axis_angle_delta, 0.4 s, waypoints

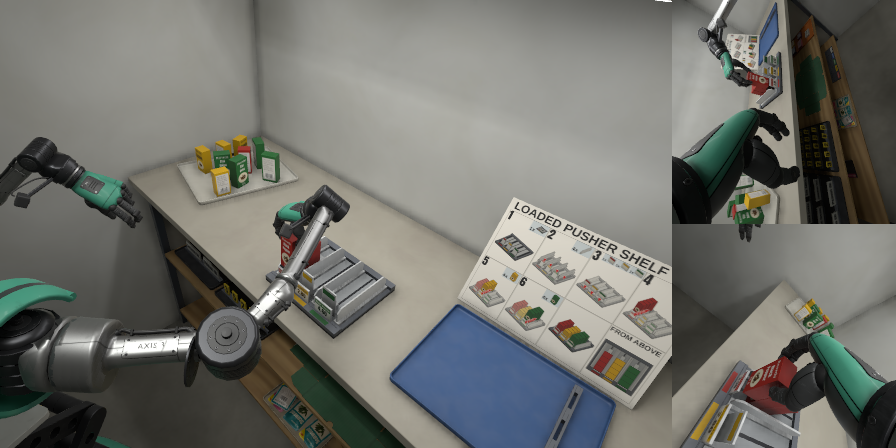R 560 -427 151, 16 8 -98, 42 89 14, 39, tips 16 19 124, 24 73 125, 6 73 125, -10 43 56, -22 41 51. L 464 -9 163, 40 0 -92, 0 100 0, 51, tips 15 -14 125, 24 -79 126, 6 -80 126, -10 -40 66, -22 -39 59. Base. Camera -130 -735 772, 77 22 -60, 31 -95 6

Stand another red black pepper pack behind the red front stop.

right position: 0.6 -0.3 -2.5; rotation: -0.60 -0.80 -0.09 0.8; gripper: 2.5; thumb: 0.2 4.2 -1.7; index: -0.2 -2.2 -0.6; middle: 0.0 -1.9 -0.7; ring: 0.0 0.0 0.0; little: 0.1 0.0 0.1
left position: 0.1 0.0 -0.1; gripper: 5.0; thumb: 0.0 0.0 0.0; index: 0.0 0.0 0.0; middle: 0.0 -0.1 0.0; ring: 0.0 0.0 -0.1; little: 0.0 0.0 0.0
base: 0.0 0.0 -0.1
